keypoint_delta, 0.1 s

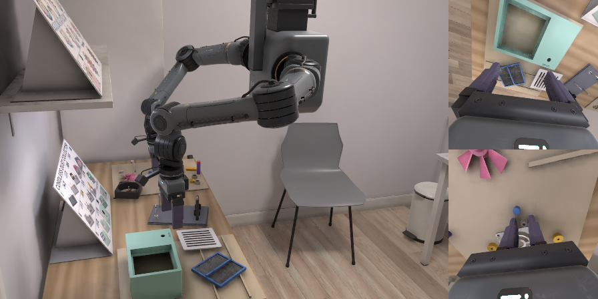R -298 802 1798, 0 100 0, -27 0 96, 24. L -134 615 1055, 0 100 0, -41 0 91, 94. Base. Camera 1653, 1 36 93, 100 -2 0

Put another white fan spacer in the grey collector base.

R500507500500501501500501501 L500500500 B500500500
